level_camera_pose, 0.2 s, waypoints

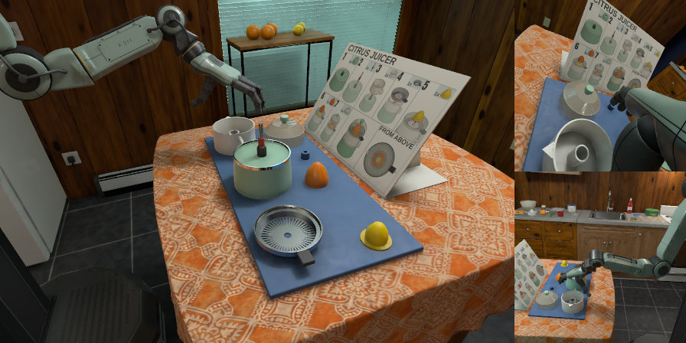R -98 332 841, 0 100 0, 98 0 -21, 115, tips 19 -44 126, 27 155 126, 5 155 127, -16 155 123. Camera 460, -2 54 84, 100 4 0
R475583460500600500598500479115t500500500i500500500m500500500r500500500

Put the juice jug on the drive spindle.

R476586461t500506504i500495505m500494506r500495506
